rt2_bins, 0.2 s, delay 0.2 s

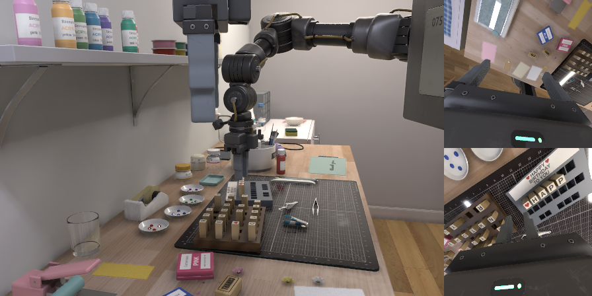R 504 -300 815, 0 0 -100, -47 -88 0, 24. L 559 298 1071, 0 0 -100, 0 -100 0, 110. Base. Camera 537 675 1106, 2 -98 -22, -100 -2 -2

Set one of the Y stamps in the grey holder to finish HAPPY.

0 129 154 128 128 128 206 199 128 128 128 128 128 128 0 128 128 128
